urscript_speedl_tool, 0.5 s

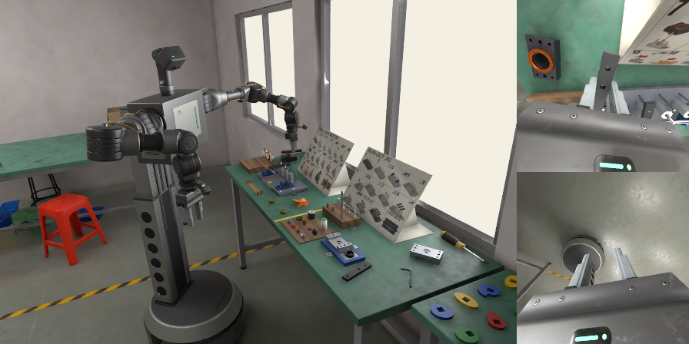R -265 593 1108, 0 100 0, -48 0 -88, 41. L 167 687 2111, 1 100 0, 7 0 -100, 23. Base. Camera 810, -3 36 93, 100 7 0

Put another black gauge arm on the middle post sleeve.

speedl(in_tool([0.000, 0.000, 0.000, 0.00, 0.00, 0.00]), a=5) # right
rq_move(160) # right
speedl(in_tool([-0.084, 0.215, -0.019, -0.01, 0.00, -0.31]), a=5) # left
rq_move(254) # left
set_base([0.000, 0.000, 0.000])
